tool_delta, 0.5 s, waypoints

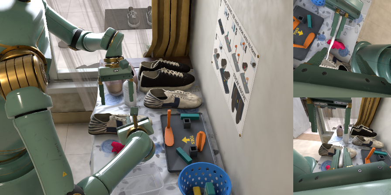R -54 862 935, -17 32 93, 94 -24 26, 10. L -105 823 994, 7 88 -47, -96 -6 -26, 90. Base. Camera 1028, 0 63 77, 100 0 0

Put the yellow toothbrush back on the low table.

R508484492506505430490 L516495493503508522500 B500500500
